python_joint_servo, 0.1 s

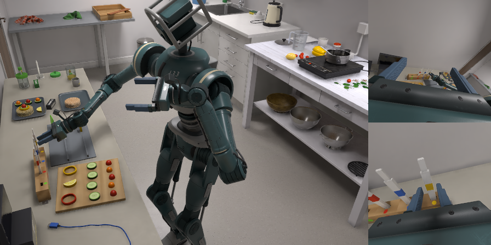R joints 22 53 -44 97 -19 -46 86, 584 -382 923, 91 -25 -34, -27 -96 0, 34. L joints 32 47 18 138 -91 69 27, 387 197 1331, 67 -74 -7, -69 -65 32, 110. Torso joints 465. Base. Camera 870 1055 1804, -54 -67 -51, -78 63 0
right.servo_j([0.381, 0.925, -0.773, 1.686, -0.329, -0.798, 1.494])
right.gripper.move(0.034)
left.servo_j([0.555, 0.819, 0.315, 2.416, -1.596, 1.199, 0.470])
left.gripper.move(0.110)
torso.move(0.465)
base.move(0.000, 0.000, 0.000)

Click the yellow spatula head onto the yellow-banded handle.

right.servo_j([0.327, 0.972, -0.755, 1.790, -0.331, -0.854, 1.508])
